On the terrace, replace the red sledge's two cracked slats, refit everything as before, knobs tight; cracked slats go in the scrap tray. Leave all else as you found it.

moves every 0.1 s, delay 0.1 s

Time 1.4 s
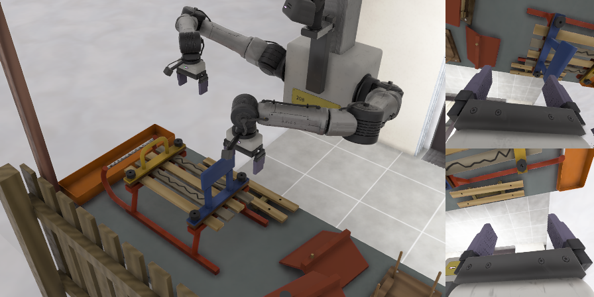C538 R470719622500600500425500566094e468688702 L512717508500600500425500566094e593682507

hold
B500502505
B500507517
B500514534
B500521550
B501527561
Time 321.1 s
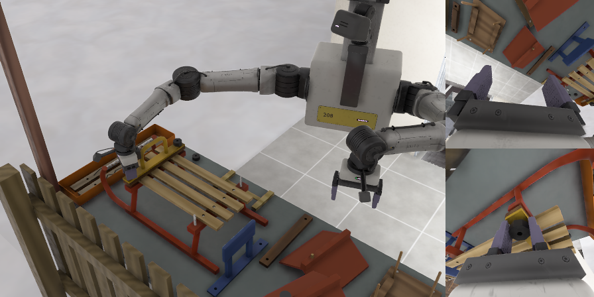C538 R412775565500600499457501590032e464717627 L583717468500600500405500532094e658684499

R500500500500513500500
R500500500500535500500
R500500500500552500500
R500501500500557500500
R500501500500558500500
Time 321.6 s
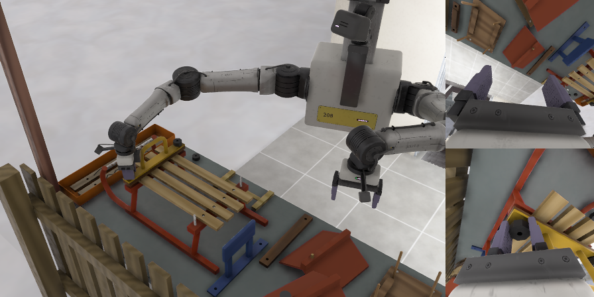C538 R412775565500600500509500600032e464717627 L583717469500600500405500532094e658684499

R500501500500559500500
R500501500499559499500
R500500500499558499500
R500500500499558500500e499497500
R500500499499558500500
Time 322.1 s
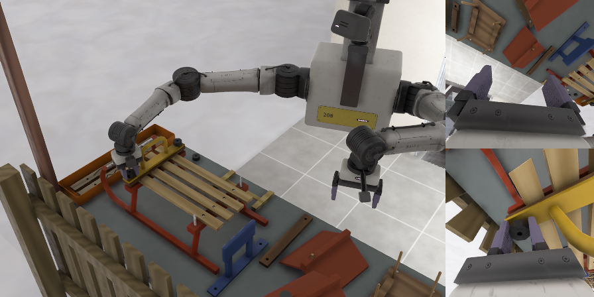C538 R412775565500600500591501541032e464718627 L584717468500600500405500532094e658684499

R500500499499558499500
R500500499499558500500
R499500499499559500500
R499500499499559500500
R499500500499558500500
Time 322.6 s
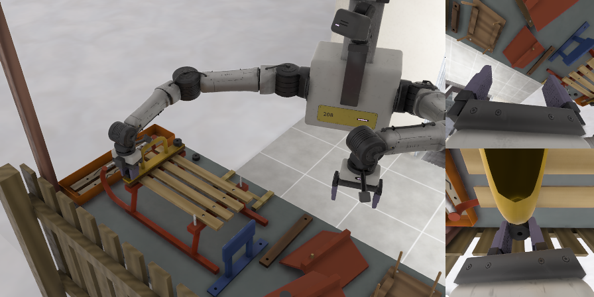C538 R412775565500600500580500440032e464717627 L584717469500600500405500532094e658684499

R499500500499558500500
R499501500499558500500e499497501
R499501499499558500500
R499500500499558500500
R499500500499558500500
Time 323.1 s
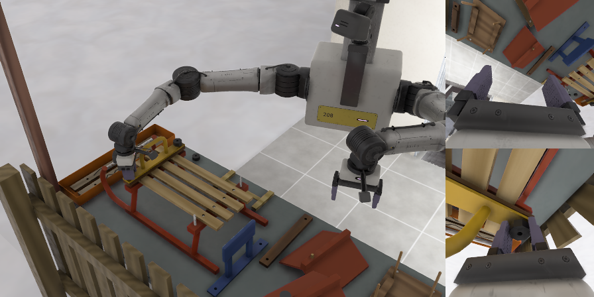C538 R412775565500600500488500401032e464717627 L584717469500600500405500532094e658684499

R499500500499559500500
R499500500499559501500
R499500500499558501500
R499500500499558501500
R499500500499559501500e499497502
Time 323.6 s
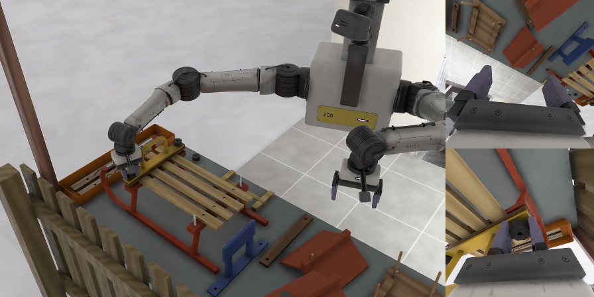C538 R412775565500600500408500462032e464717627 L583717468500600500405500532094e658684499

R499500500499559501500
R499500500499546501500
R500500500500523501500
hold
hold
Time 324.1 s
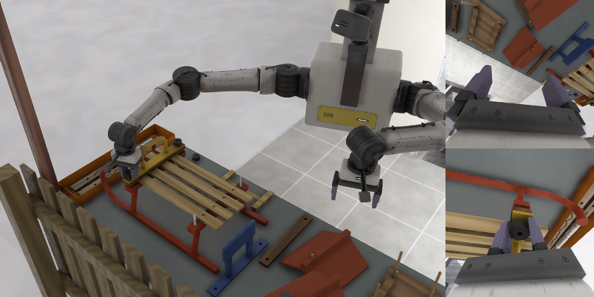C538 R412775565500600500406501534032e464717627 L583717468500600500405500532094e658684499

R500500500500500501512
hold
hold
hold
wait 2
R499500500500496500500
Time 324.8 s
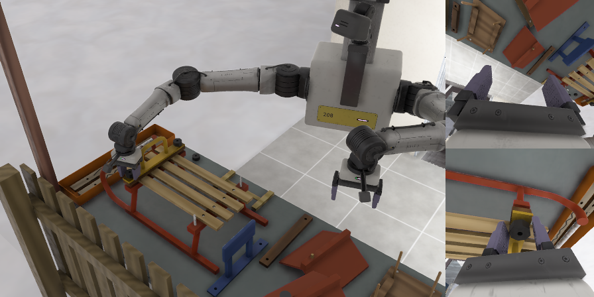C538 R412775565500600500406500534044e464717627 L583717468500600500405500532094e658684499

R499500500500476500500
R500500500500455500500
R501500500500444500500
R500501500500442500500
R500501500500442501500
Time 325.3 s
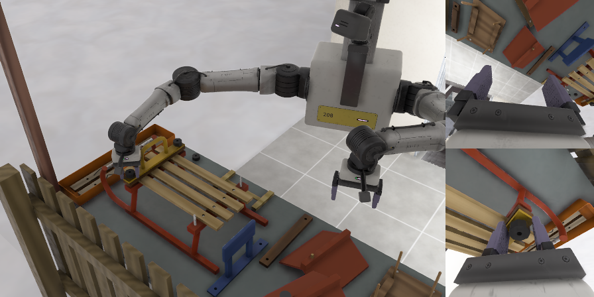C538 R412775565500600500402500481044e464717627 L583717468500600500405500532094e658684499

R500500500500442501500e499498501
R500499500500442500500
R500499500500442500500
R500500500500442500500
R500501500500442501500
